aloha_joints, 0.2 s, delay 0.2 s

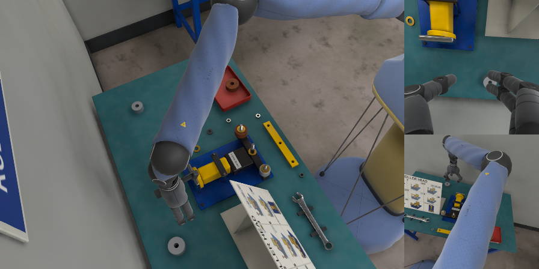R joints 104 11 -116 69 -74 21 53, 934 -37 156, -1 0 -100, -8 100 0, 64, tips 0 -44 171, 15 43 172, -15 43 172. Torso joints 750. Base. Camera 909 352 1182, -11 -50 -86, -93 35 -8
[1.816, 0.200, -2.026, 1.199, -1.285, 0.370, 0.921, 0.42, 0.000, -0.044, 0.171, 0.015, 0.043, 0.172, -0.015, 0.043, 0.172, 0.750, 0.000, 0.000, 0.000]

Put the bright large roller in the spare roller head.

[1.754, -0.007, -2.098, 0.867, -1.273, 0.468, 0.834, 0.42, 0.000, -0.044, 0.171, 0.015, 0.042, 0.172, -0.015, 0.043, 0.172, 0.750, 0.000, 0.000, 0.000]
